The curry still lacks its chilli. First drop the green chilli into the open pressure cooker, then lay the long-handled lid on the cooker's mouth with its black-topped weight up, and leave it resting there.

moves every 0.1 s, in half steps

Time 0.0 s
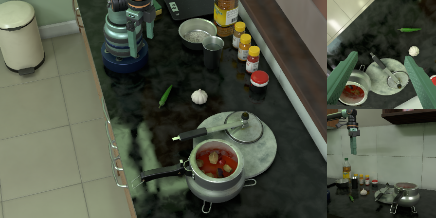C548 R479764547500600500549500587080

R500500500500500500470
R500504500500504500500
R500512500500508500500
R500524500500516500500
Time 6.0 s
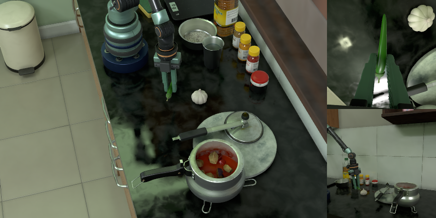C548 R500827563507599488598491481016

R534442415482474494500
R535442414481474496500
R534442415481474498500
R535442414480474497500
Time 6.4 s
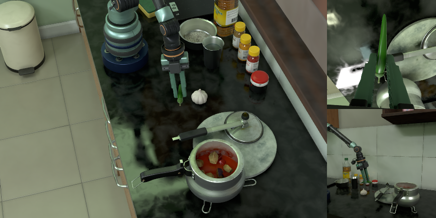C548 R507814544513596477599487502016

R535442414478474499500
R535446414480474500500
R536450409479476502500
R536458409477476500500
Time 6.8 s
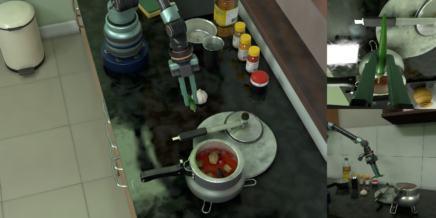C548 R515803524519592466597489523016

R538464406477478500500
R538472403479480502500
R539482402480480503500
R540490400480480503500
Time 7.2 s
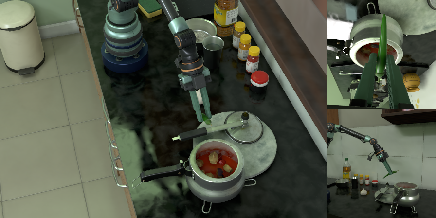C548 R524798503523587456592496540016

R538496403482482504500
R537500408482484504500
R531502426485488504500
R521502448489492502500
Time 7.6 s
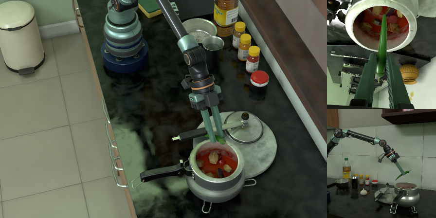C548 R531798485526582449587504550016

R512502471493496500500
R504502488
hold
R500500500
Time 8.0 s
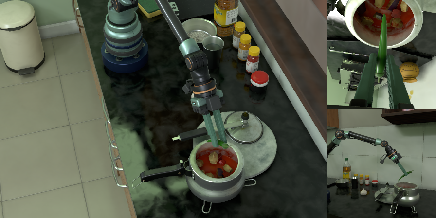C548 R532798482526581447586505551016

hold
R500506500
R497516500
R494530501
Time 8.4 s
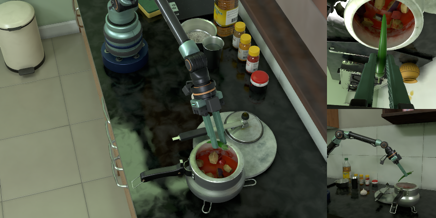C548 R532799482527581447586505551016

R494546501
R496556499500500500500
R498558499
R500550500
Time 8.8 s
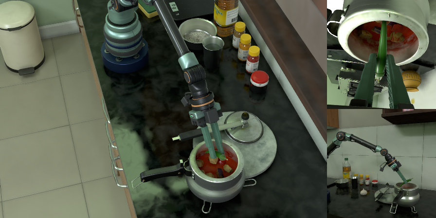C548 R531812482526581447586505550016

R500534500
R500522500
hold
hold
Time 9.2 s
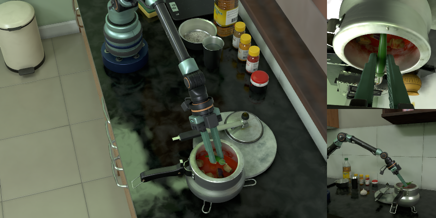C548 R531816482526581447586505550016

hold
R500500500500500500524
hold
hold
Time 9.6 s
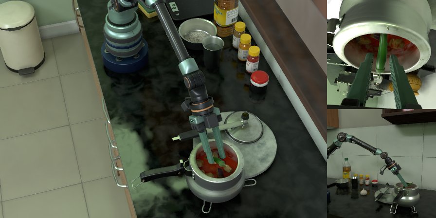C548 R531816482526581447586505550039

hold
hold
hold
hold
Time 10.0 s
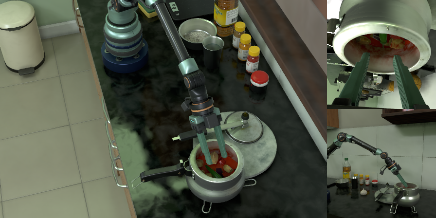C548 R531816482526581447586505550040

hold
hold
hold
R499486502
